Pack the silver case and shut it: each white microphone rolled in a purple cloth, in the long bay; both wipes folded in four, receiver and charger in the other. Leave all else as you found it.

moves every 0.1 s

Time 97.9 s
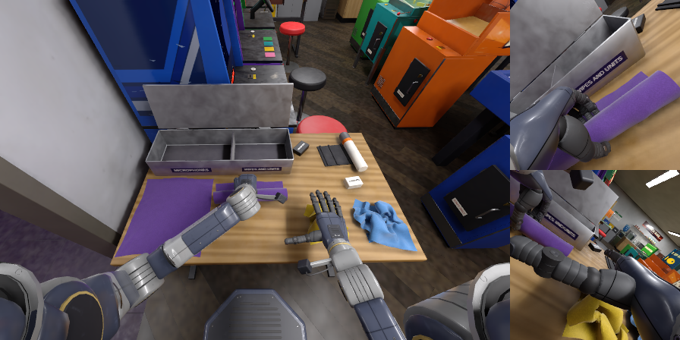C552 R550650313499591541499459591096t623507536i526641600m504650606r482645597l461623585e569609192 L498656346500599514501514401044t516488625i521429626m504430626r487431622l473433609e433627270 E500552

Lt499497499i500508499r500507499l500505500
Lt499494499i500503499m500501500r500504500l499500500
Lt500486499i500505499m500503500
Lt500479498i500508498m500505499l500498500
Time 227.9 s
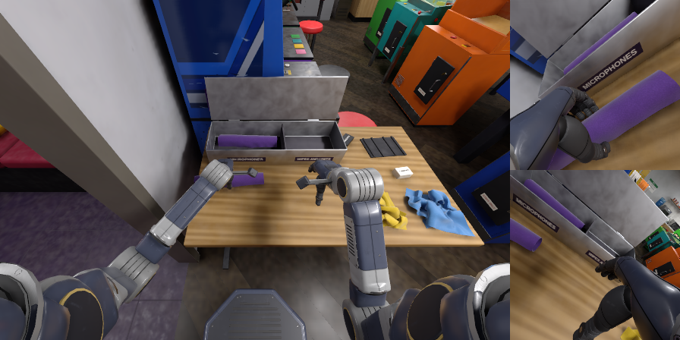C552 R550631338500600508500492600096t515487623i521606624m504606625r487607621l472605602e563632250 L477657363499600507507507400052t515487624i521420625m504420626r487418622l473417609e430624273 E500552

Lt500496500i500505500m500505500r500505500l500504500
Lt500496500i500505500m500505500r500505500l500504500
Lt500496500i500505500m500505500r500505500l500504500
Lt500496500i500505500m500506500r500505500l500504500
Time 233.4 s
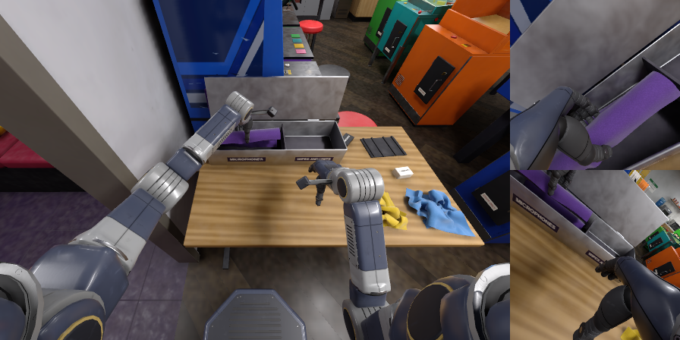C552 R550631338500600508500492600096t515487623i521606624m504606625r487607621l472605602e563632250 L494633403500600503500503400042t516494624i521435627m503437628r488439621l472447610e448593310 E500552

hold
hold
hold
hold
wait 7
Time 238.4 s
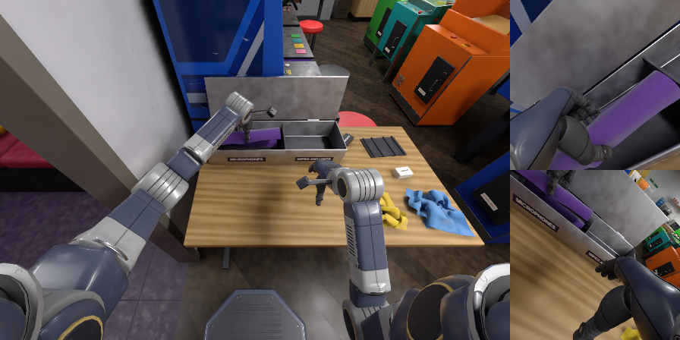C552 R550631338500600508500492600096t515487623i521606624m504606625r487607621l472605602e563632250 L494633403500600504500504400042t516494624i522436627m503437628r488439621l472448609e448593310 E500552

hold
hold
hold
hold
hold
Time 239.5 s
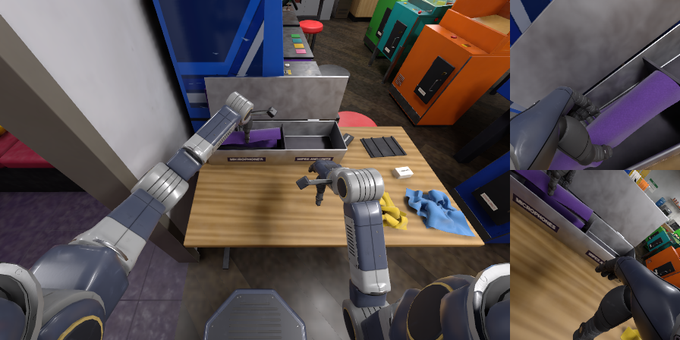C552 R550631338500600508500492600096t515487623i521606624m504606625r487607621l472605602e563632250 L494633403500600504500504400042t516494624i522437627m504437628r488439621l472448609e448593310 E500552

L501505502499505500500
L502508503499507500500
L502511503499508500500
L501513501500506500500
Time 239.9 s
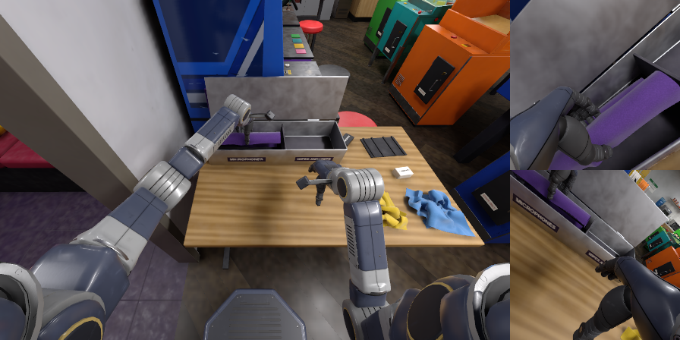C552 R550631338500600508500492600096t515487623i521606624m504606625r487607621l472605602e563632250 L494638405500600502489502401042t516494624i522437627m504437628r488439621l472448609e450592311 E500552

L500513500500503500500e501499500
L499514499
L499513499
L500512498
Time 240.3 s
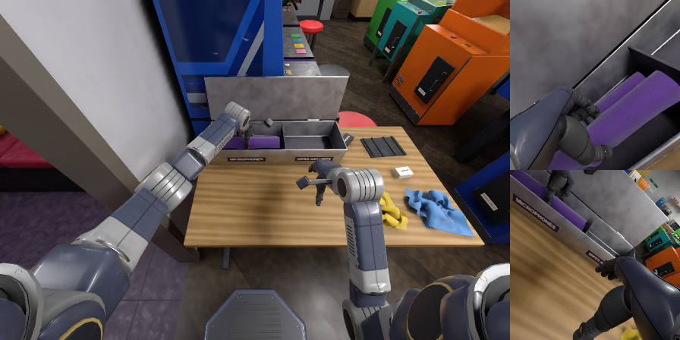C552 R550631338500600508500492600096t515487623i521606624m504606625r487607621l472605602e563632250 L495645405500600502488502401042t516494624i522437627m504437628r488439621l472448609e450593310 E500552

L500510498
L499507498
L499505499
hold
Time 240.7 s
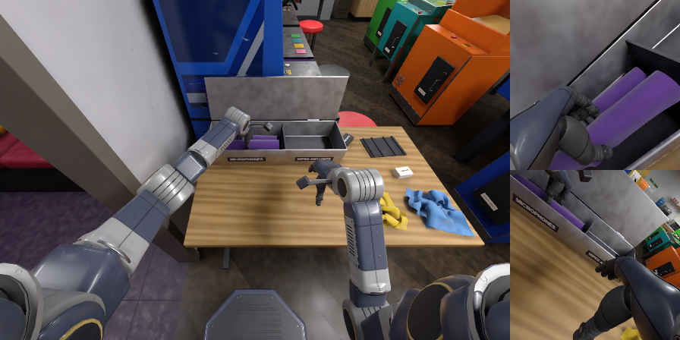C552 R550631338500600508500492600096t515487623i521606624m504606625r487607621l472605602e563632250 L494648405500600502488502401042t516494624i522437627m504437628r488439621l472448609e451594310 E500552

hold
L500498498
hold
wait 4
L500499499
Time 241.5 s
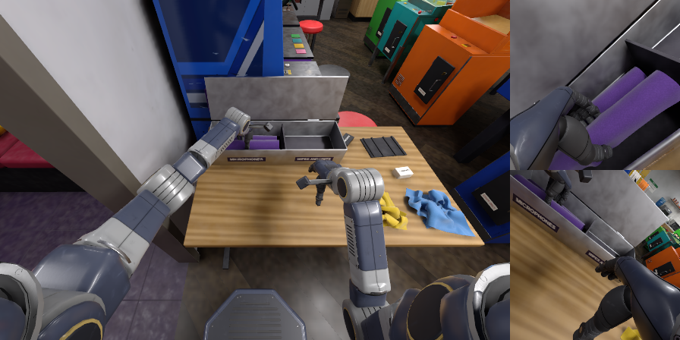C552 R550631338500600508500492600096t515487623i521606624m504606625r487607621l472605602e563632250 L494648405500600502488502401042t516494625i522437627m504437628r488439621l472448609e451594310 E500552

L500501499
L500503499
L499504499
L499505499
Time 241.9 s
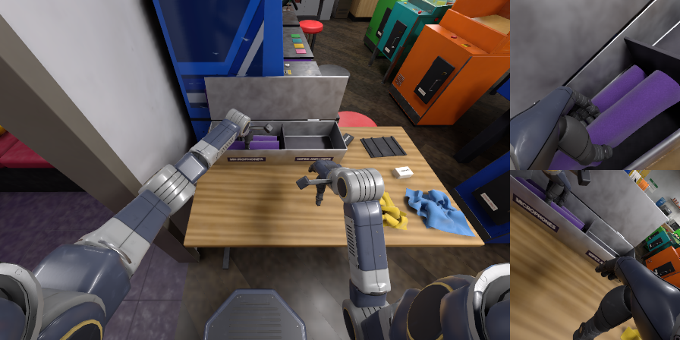C552 R550631338500600508500492600096t515487623i521606624m504606625r487607621l472605602e563632250 L494650405500600502488502401042t516494625i522437627m504437628r488439621l472448609e452594310 E500552

L499505498
L500504498
L500503499
L499502499
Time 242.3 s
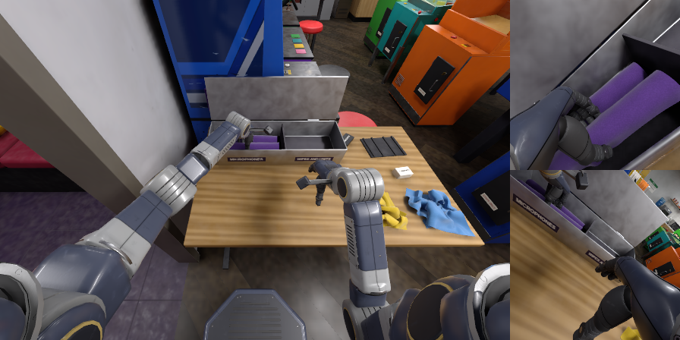C552 R550631338500600508500492600096t515487623i521606624m504606625r487607621l472605602e563632250 L495653406500600502488502401042t517494625i522437627m504437628r488439621l472448609e453594310 E500552

L499502499
hold
hold
L500499498
hold
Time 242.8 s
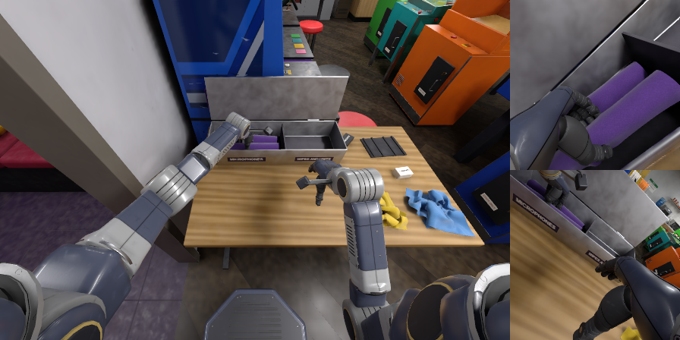C552 R550631338500600508500492600096t515487623i521606624m504606625r487607621l472605602e563632250 L495653406500600502488502401042t517494625i522437627m504437628r488439621l472448609e453594310 E500552

hold
hold
hold
hold
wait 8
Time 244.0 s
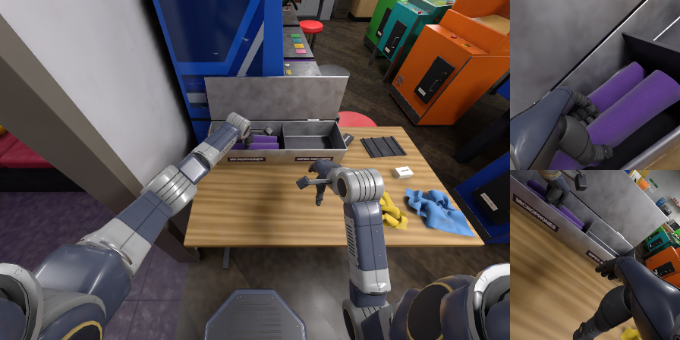C552 R550631338500600508500492600096t515487623i521606624m504606625r487607621l472605602e563632250 L495653406500600502488502401042t517494625i522437627m504437628r488439621l472448609e453594310 E500552

hold
hold
hold
hold
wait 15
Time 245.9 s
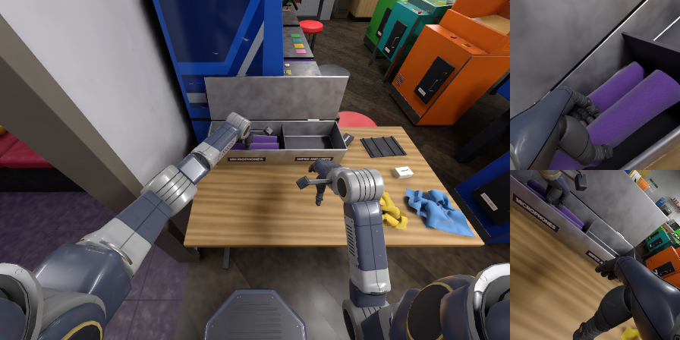C552 R550631338500600508500492600096t515487623i521606624m504606625r487607621l472605602e563632250 L495653406500600502488502401042t517494625i522437627m504437628r488439621l472448609e453594310 E500552

hold
hold
hold
hold
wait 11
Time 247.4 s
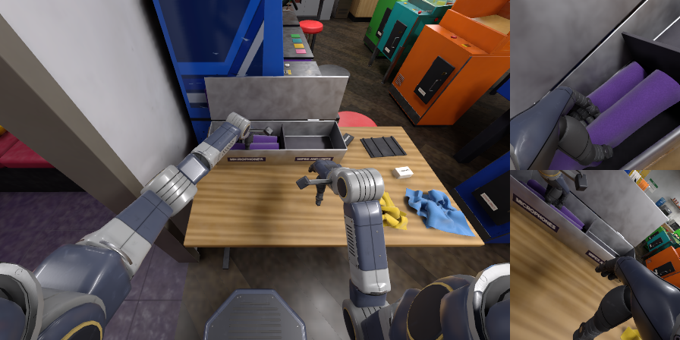C552 R550631338500600508500492600096t515487623i521606624m504606625r487607621l472605602e563632250 L495653406500600502488502401042t517494625i522437627m504437628r488439621l472448609e453594310 E500552

hold
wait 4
L499500498
L499501498
L499502498
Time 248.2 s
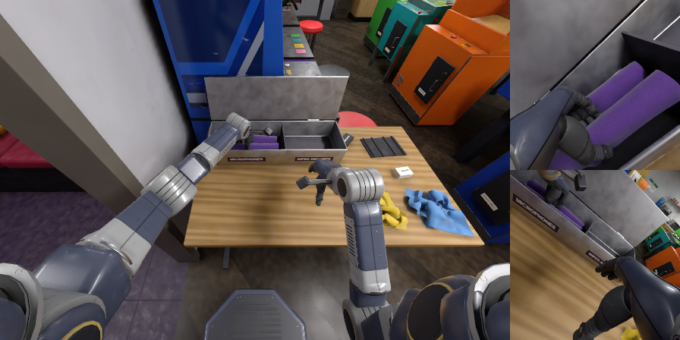C552 R550631338500600508500492600096t515487623i521606624m504606625r487607621l472605602e563632250 L494654405500600502488502401042t517494625i522437627m504437628r488439621l472448609e453595310 E500552

L500503498
L500503498
hold
L500501498
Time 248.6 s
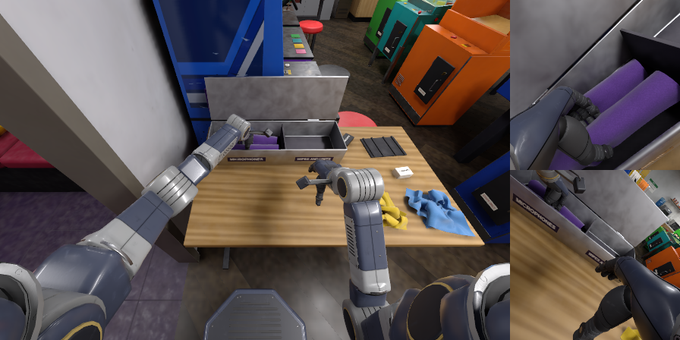C552 R550631338500600508500492600096t515487623i521606624m504606625r487607621l472605602e563632250 L494655405500600502488502401042t517494625i522437627m504438628r488439621l472448609e453595309 E500552

Ll501501500
hold
L499499499
hold
hold
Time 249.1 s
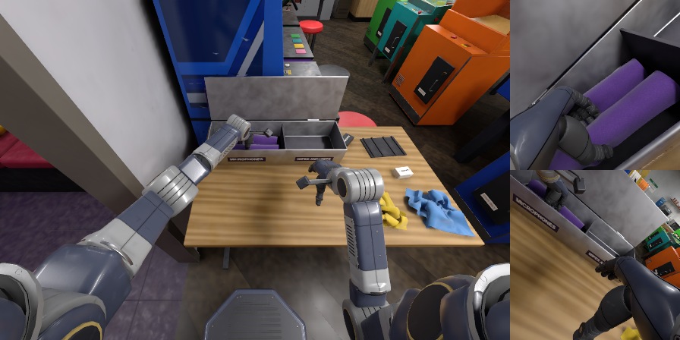C552 R550631338500600508500492600096t515487623i521606624m504606625r487607621l472605602e563632250 L494655405500600502488502401042t517494625i522437627m504438628r488439621l472447609e453595309 E500552

Lt500461493
L499500498t500462494
Lt499467496i498514495m501509495r500498500l499496501
L499499497t498482499i499496499m500493498r500489501l497483502
L500499496t498494500i499484499m500481497r500484501l499473501
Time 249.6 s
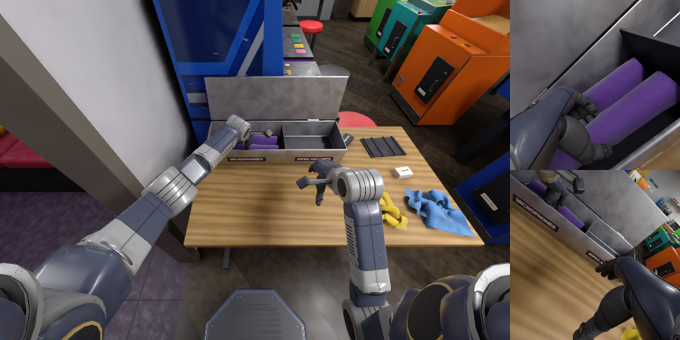C552 R550631338500600508500492600096t515487623i521606624m504606625r487607621l472605602e563632250 L494655405500600502488502401043t516490625i522432627m504432627r488432622l470437611e453595309 E500552

L500499496t498499500i499482499r500480500l500477500
L499498496i499483498m501484498r500486499l501486499
L499498496i500492499m501488499l502491498
L499499496i500498500m501491499
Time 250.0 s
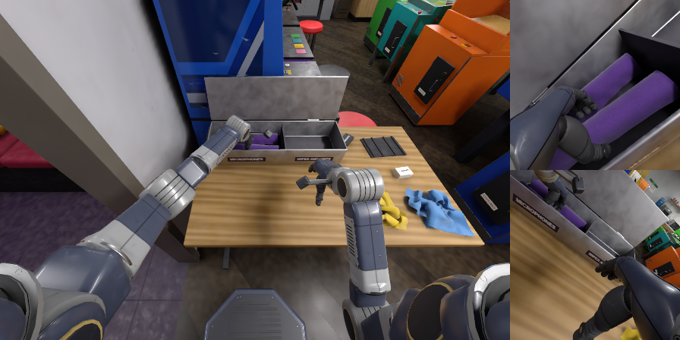C552 R550631338500600508500492600096t515487623i521606624m504606625r487607621l472605602e563632250 L494655404500600502488502401063t515491625i521414625m504413625r488415621l472415610e452596309 E500552

L500499496i500502500
Lm500499499
Lm499503500
Lm499505501
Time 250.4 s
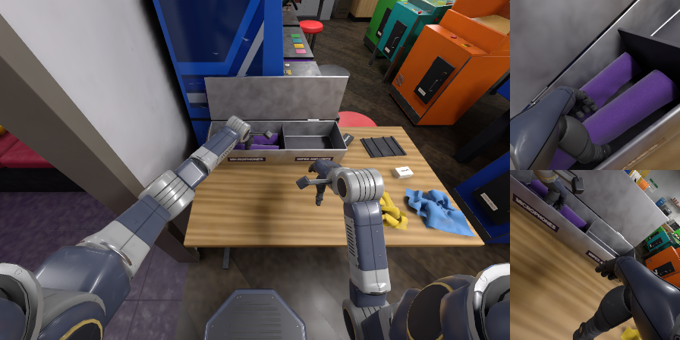C552 R550631338500600508500492600096t515487623i521606624m504606625r487607621l472605602e563632250 L494655403500600502488502401063t514491625i521416625m504411624r488415621l473413609e451597308 E500552

hold
Lm500503501
hold
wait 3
L499499498
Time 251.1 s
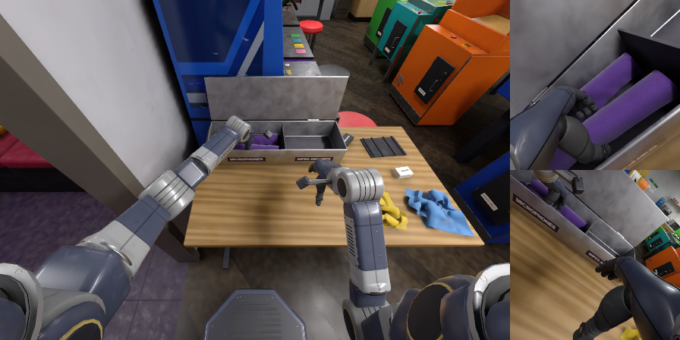C552 R550631338500600508500492600096t515487623i521606624m504606625r487607621l472605602e563632250 L495655403500600502488502401060t514491625i521416625m504416625r488415621l473413609e451597308 E500552

L498498498
hold
hold
L500500499
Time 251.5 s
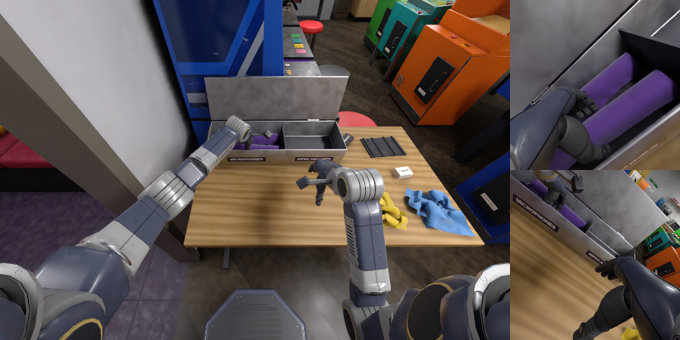C552 R550631338500600508500492600096t515487623i521606624m504606625r487607621l472605602e563632250 L494655403500600502488502401060t514491625i521416625m504416625r488415621l473413609e451597308 E500552

hold
hold
hold
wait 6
L499493499
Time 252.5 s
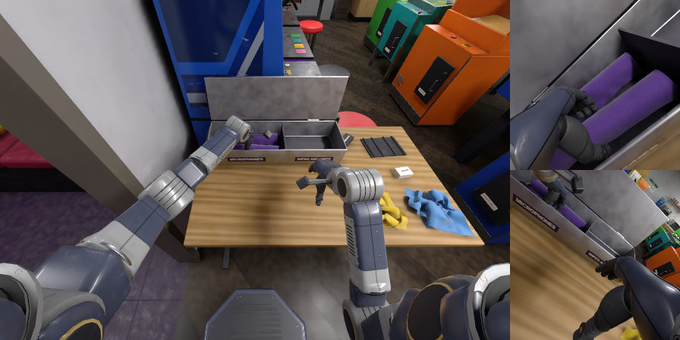C552 R550631338500600508500492600096t515487623i521606624m504606625r487607621l472605602e563632250 L494655403500600502488502401060t514491625i521416625m504416625r488415621l473413609e451597308 E500552

L499487499
L499481499
L500477499
L500474499
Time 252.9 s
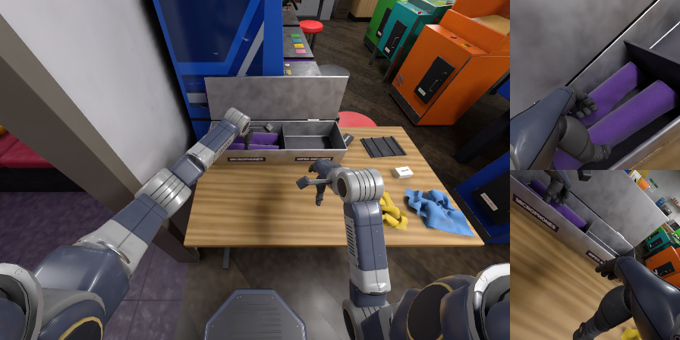C552 R550631338500600508500492600096t515487623i521606624m504606625r487607621l472605602e563632250 L494646403500600502488502401060t514491625i521416625m504416625r488415621l473413609e449596309 E500552

L499474498
L499474498
L500474499e496489506
L500475498
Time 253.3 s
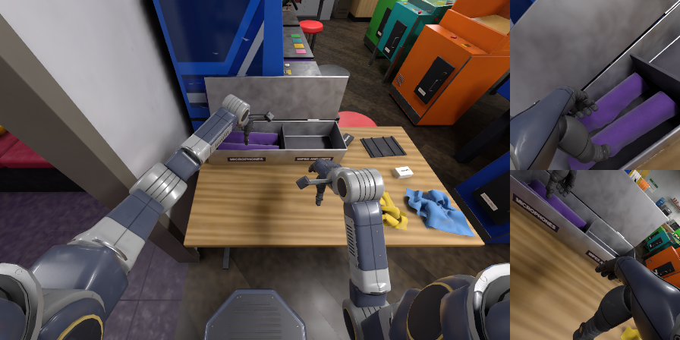C552 R550631338500600508500492600096t515487623i521606624m504606625r487607621l472605602e563632250 L494635403500600502488502401060t514491625i521416625m504416625r488415621l473413609e447593310 E500552

L499477496
L498480491
L497481487
L496484483
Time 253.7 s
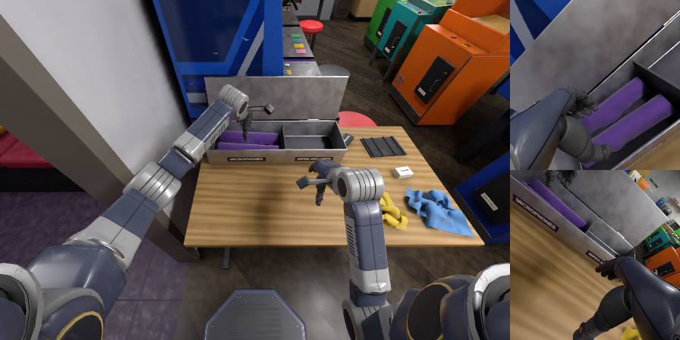C552 R550630338500600508500492600096t515487623i521606624m504606625r487607621l472605602e563632250 L494626399500600502488502401060t514491625i521416625m504416625r488415621l473413609e444592311 E500552

L497488482
L497492484
L498494489
L499497494
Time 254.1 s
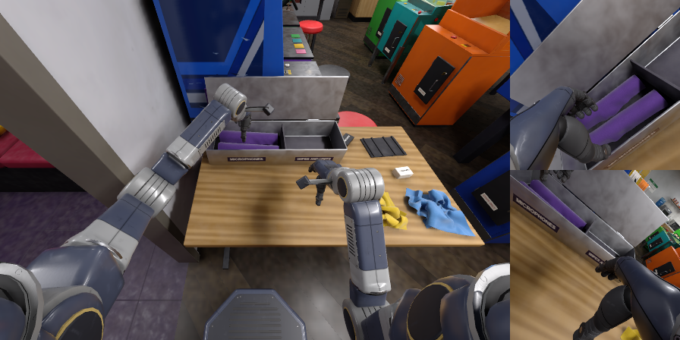C552 R550630338500600508500492600096t515487623i521606624m504606625r487607621l472605602e563632250 L493623394500600502488502401060t514491625i521416625m504416625r488415621l473413609e440595309 E500552

L499498497
hold
hold
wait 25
R499499499500498500500t500511501i500490501m500494500r500493500l500496502 L497498491500502500500t501495500i500505500m500505500r500505500l500505500
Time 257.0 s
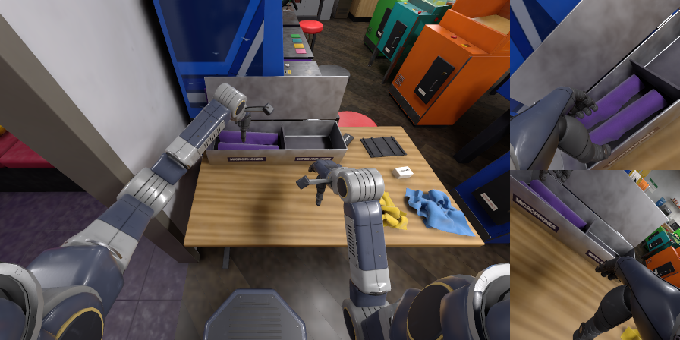C552 R550630338500600508500492600096t515487623i521606624m504606625r487607621l472605602e563632250 L492623393500600502488502401060t514491625i521416625m504416625r488415621l473413609e440595309 E500552

R499499498499495501500t500517501i500484501m500488500r500487500l500491505 L493496482500504500500t501490500
R498498497499491502500t500515501i500486501m500488500r500487500 L489495472500506500500i500505500m500505500r500505500l500505500
R497498496498489502500t500513500i500488500m500488500r500487500l501494503 L486495465499507500500t500496500i500505500m500505500r500505500l499505500
R497498496498488501500t500513500i500487500m500488500r500487500l501490503 L484496462499508500500t500498500i500505500m500505500r500505500e477515482
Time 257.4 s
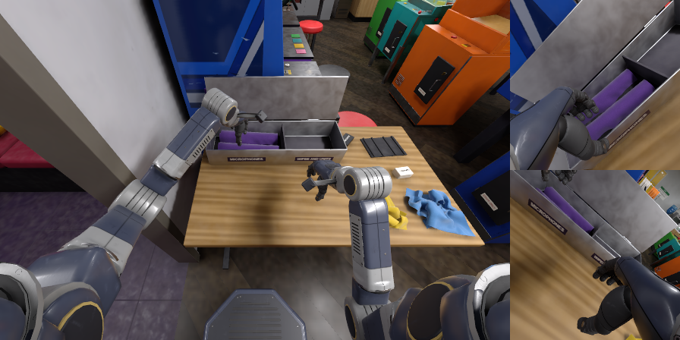C552 R549630337497600506489494599070t515505624i521588625m504593625r487591621l472596607e564632251 L488621383500600502480502402045t515482625i521422625m504422625r488421621l473420609e433602303 E500552

R498498497498488501500t500512500i500488500m500488500r500488500l501489502 L484497462499508500500t500495499i500503500m500502500
R498498497498488502500t500510500i500494500m500488500r500488500l500489501 L484499462499508501500t500499500i500502500m500502500l500501500
R497498497498488502500t500502500i500495500m500490500r500495500l500489500 L484500462498509500500t500493499i500504500m500503500
R497498496498488502500t500502500m500495500r500496500l500494500e512496508 L484500463498510499500t500501500i500501500m500501500
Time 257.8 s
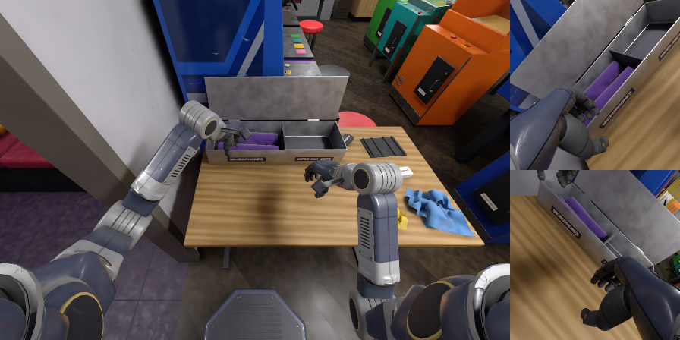C552 R548630336494600502471496595045t515518624i521577625m504578625r487577621l473581609e567631254 L481621366500600501468501405038t515479624i521426625m504426625r488425621l472423609e425609293 E500552

R498498496497488502500i500498500m501500500l500496500 L483501464497511498500i500499500
R498498497497488502500t500510498i500495499m500499499 L483504464497511497500
R497498497498488502500t500501500i500498500m500499500 L482506464497512496500
R497498497498488502500t500509499i500494500m500496500 L481509464497512496500
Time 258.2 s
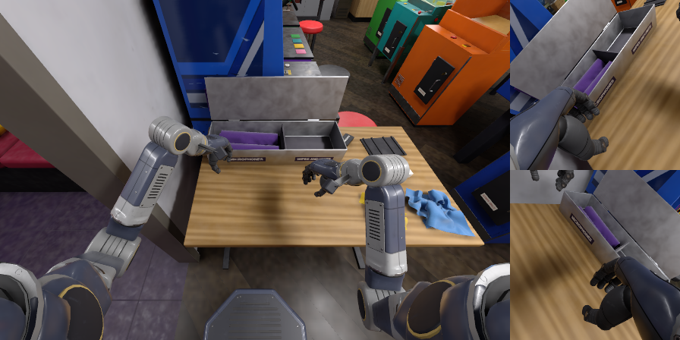C552 R547629335491600497453498589036t515523624i521572625m504575625r487575621l473577609e572629258 L474622351505600498452500412039t515480624i521426625m504426625r488425621l472423609e420617280 E500552

R497498496498488502500t500496501i500502501m500499501 L481510465497512496500e494514467
R497498497498489502500 L484510468497511496500
R498498497498491502500m500501500 L486509473497509497500
R498499498499493501500 L489508480498507498500
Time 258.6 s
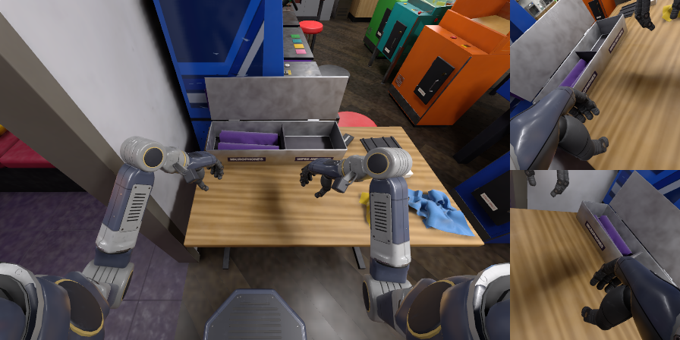C552 R545628334489599492440500580039t515520624i521574626m504574626r487575621l473577609e575628261 L467626338510599493439500421040t515480624i521425625m504426625r488425621l472423609e419623267 E500552

R499500498499495500500 L492506486498505499500
L496503492499503499500
R500499499
hold
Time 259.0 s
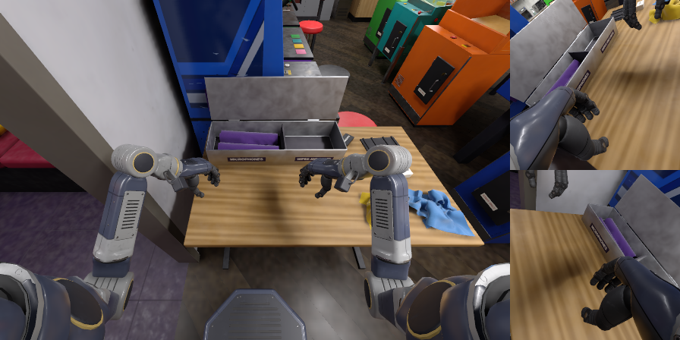C552 R545628333490599491436500577040t515519624i521574626m504575625r487575621l473577609e576627262 L465628334511599491435501424040t515480624i521425625m504426625r488425621l472423609e420625263 E500552

hold
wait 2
B500498500
B499492500
B498483500
